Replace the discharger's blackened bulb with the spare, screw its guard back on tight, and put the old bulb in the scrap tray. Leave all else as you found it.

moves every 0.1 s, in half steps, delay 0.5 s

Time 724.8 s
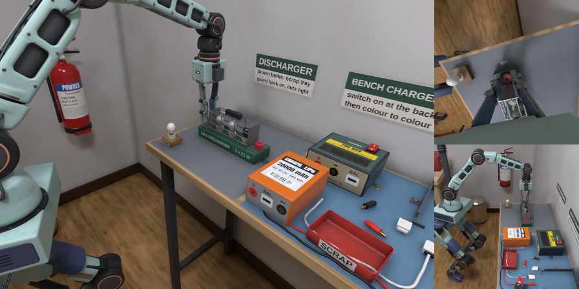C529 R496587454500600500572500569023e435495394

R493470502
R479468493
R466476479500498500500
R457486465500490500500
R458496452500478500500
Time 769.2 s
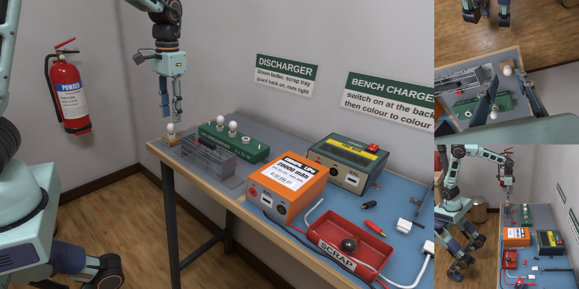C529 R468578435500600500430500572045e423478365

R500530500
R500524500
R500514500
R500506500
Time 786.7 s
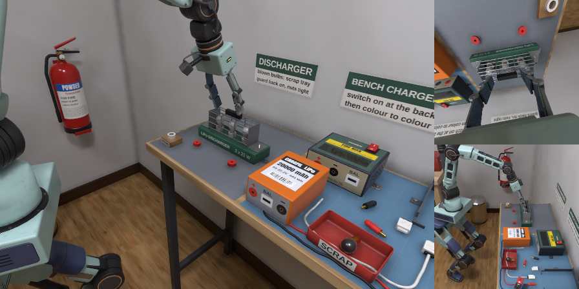C529 R511567429528591529425502566072e426479354

R539554444474430504482
R536562464477430502500
R530564481479436503470e574548502
R520554495481450501500e556540508
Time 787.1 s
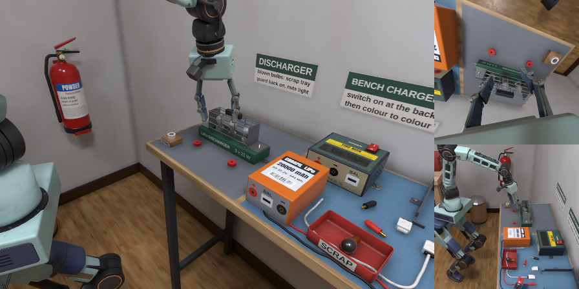C529 R505571413512597522402509516072e426479349

R512538503488468499500
R505516505494486499500
hold
hold
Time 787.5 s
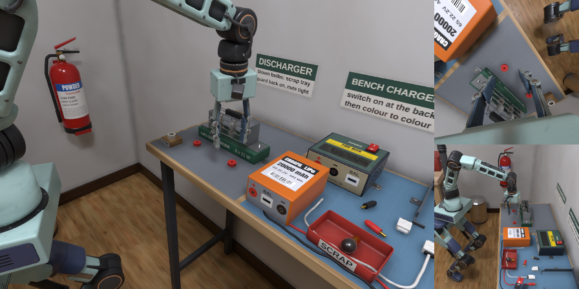C529 R513583403501600508408504462057e443487345

hold
R500512500
R500524498
R502528499
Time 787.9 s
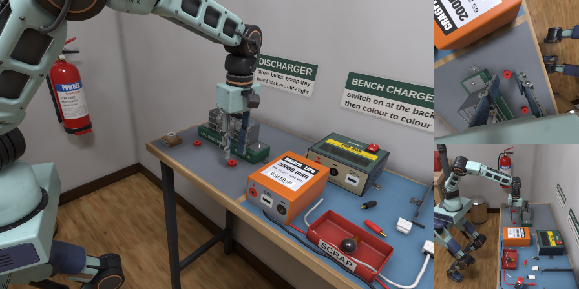C529 R515590403500600500417500444042e452494347

R502526500
R500526500
R500522500
R500512500
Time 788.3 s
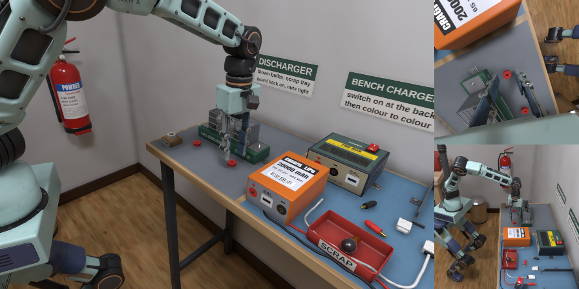C529 R515592403500600500417500444042e452494347

hold
hold
R500500500500500500477
hold
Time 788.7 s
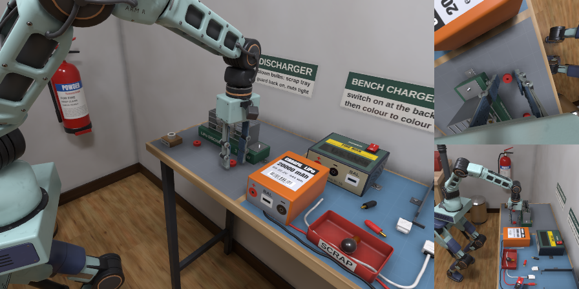C529 R515597403500600500417500444042e454496348

hold
hold
hold
hold
R500500500500500500494
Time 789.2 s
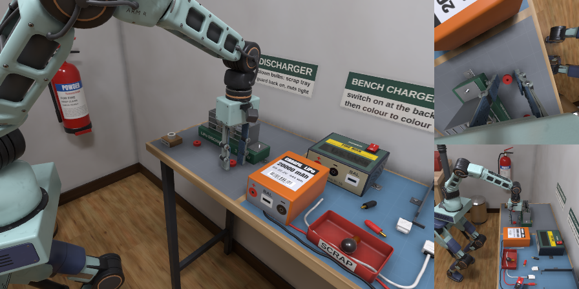C529 R515598403500600500417500444041e454496348

hold
hold
hold
hold
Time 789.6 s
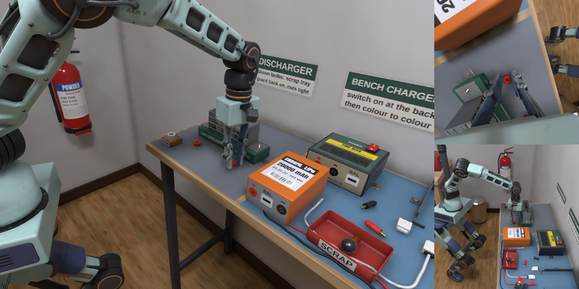C529 R515598403500600500417500444024e454496348

R500484500500498500500
R502466500500494500500
R506448500500480500500
R517438498500464500500
R533444500500454500500
R550458506500448500500
R560478515500452502500
R561496521500462500500
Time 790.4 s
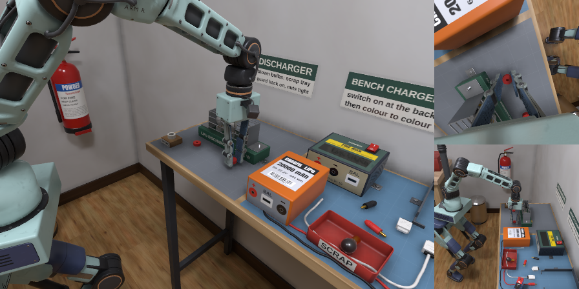C529 R516595403500600500418500442023e453495347

R550510531500478498500
R538512536500494498500
R528510536
R521510530
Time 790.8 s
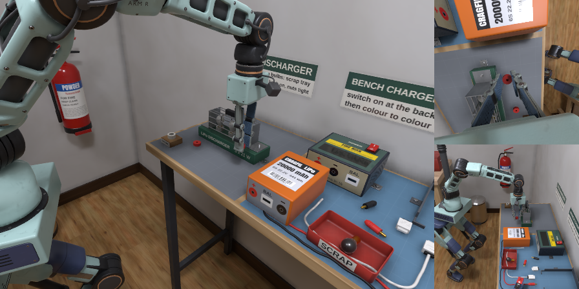C529 R522583403500600500441501419023e456497347

R510506517
hold
R500500500
hold
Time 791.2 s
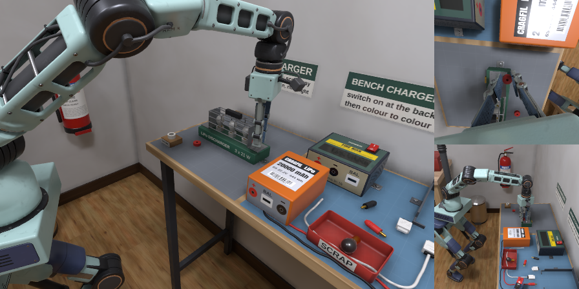C529 R533583409500600500457500410023e465507354

hold
R500504500
R500510500
R498512500
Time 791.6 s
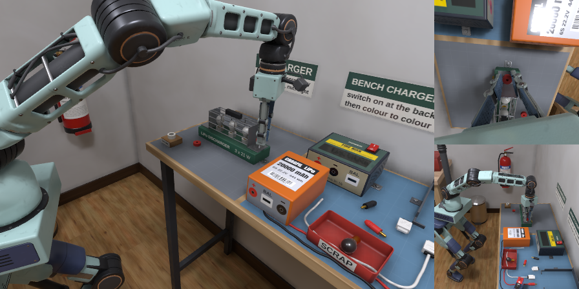C529 R536585413500600500456500410023e467511358

R498512500
R500510500
R500512500
R500510500
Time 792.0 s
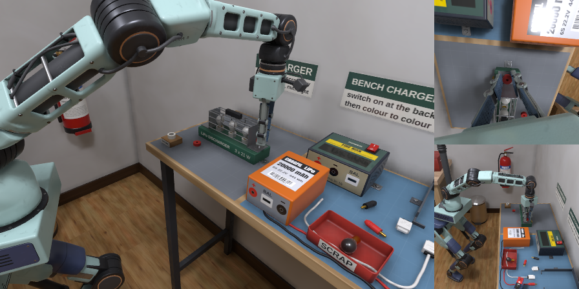C529 R536585413500600500456501410023e467511358

R500500500
hold
hold
hold
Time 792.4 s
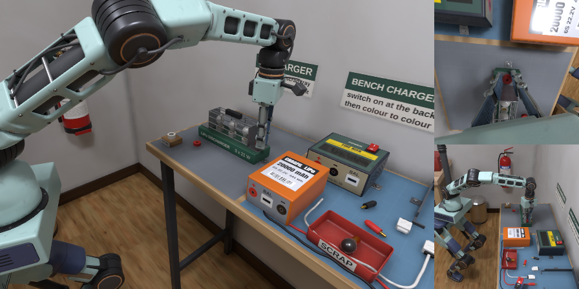C529 R536588414500600500456500410023e467511358

hold
hold
R499500498500538500500
R497500497500572500510
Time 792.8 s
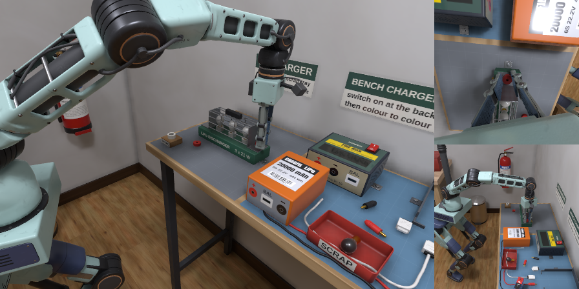C529 R536588414500600501456501410023e467511358

R499500498500552502503
R502498499
R511498499
R514500501498500500500
R498500518
R479502534
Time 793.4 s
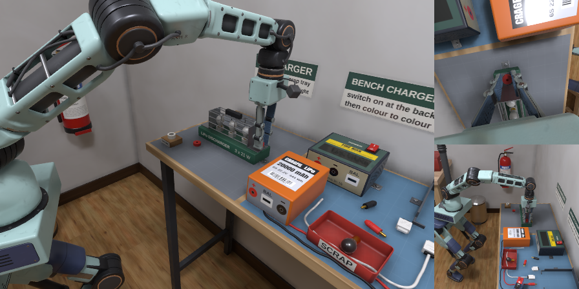C529 R535588413500600500430501428027e466510358

R471502526
R479500501
R505500472
R528500464
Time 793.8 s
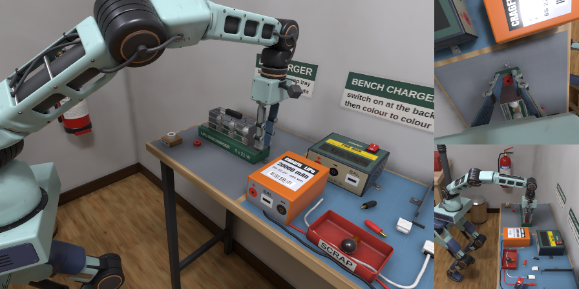C529 R537588413499600499428499431028e467511360

R531500475
R520500501
R496500526
R474500537
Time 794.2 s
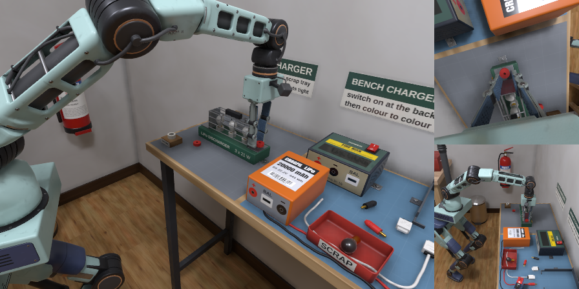C529 R532588416500600500428500430027e465508360

R469500527
R479500503
R504500474
R528500464
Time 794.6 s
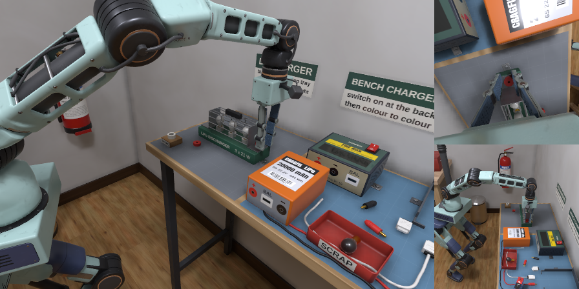C529 R537588412499600499428499431027e467511360

R531500475
R520502501
R494502525
R472500536
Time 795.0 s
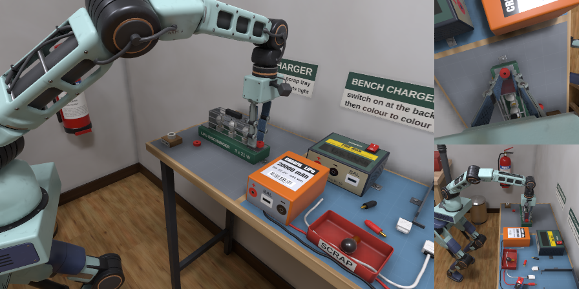C529 R532588416500600500429500430027e465508360

R469500525e489486493
R479500501e491486479
R504500474e499494479
R526500463
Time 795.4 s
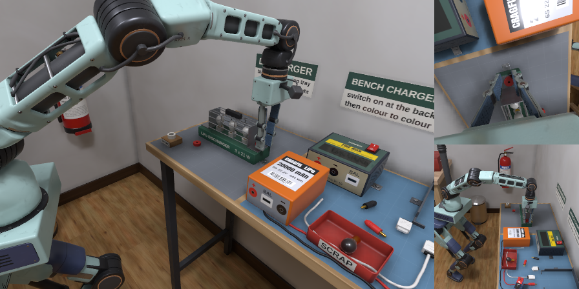C529 R537588412499600500428499430027e467511360

R531500475
R520502501
R495502528
R474502537
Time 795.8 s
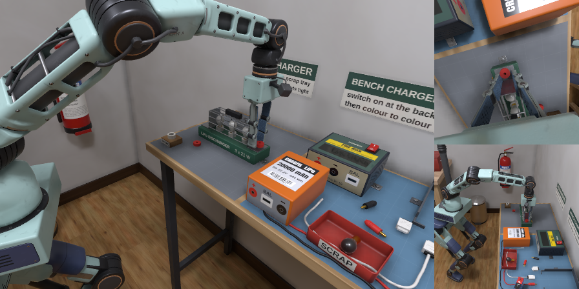C529 R532588416500600500428500430027e465508359

R469502527
R479500503
R504500474
R526500463
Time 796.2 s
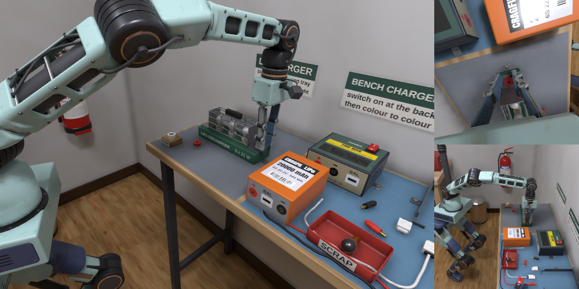C529 R537588412499600499428499430027e467511360

R531500475
R520500501
R496500526
R474500537
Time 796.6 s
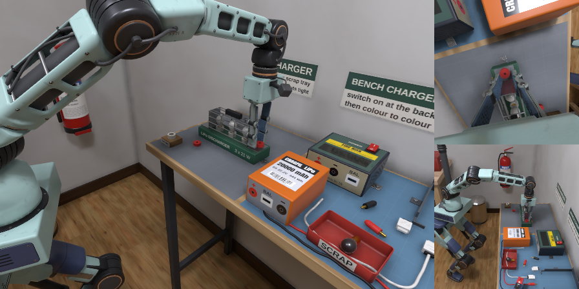C529 R532588416500600500429500430027e465508360

R469502527
R479500501
R504500474
R526500461
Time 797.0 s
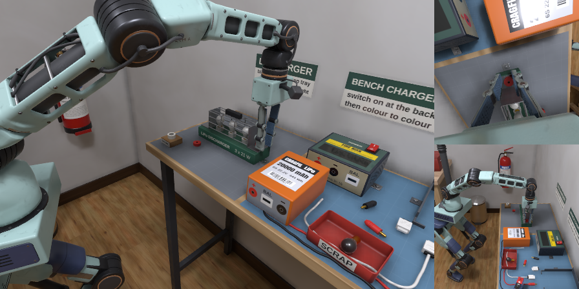C529 R537588412499600500428499430027e467511360

R531500475
R521500499
R496500526
R474500537
